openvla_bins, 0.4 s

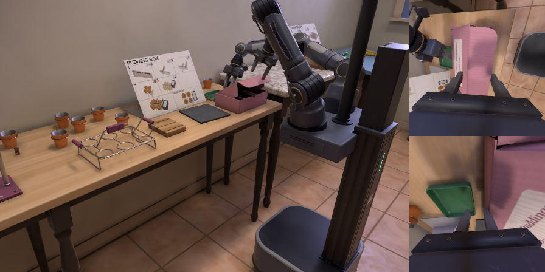R 132 -278 1783, -35 93 10, 71 33 -63, 30. L 277 -323 1604, -28 71 64, 64 64 -42, 65. Base. Camera 598, 3 -90 -44

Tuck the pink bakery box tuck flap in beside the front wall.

128 128 128 128 128 128 69 118 119 134 130 127 131 151 128 128 128
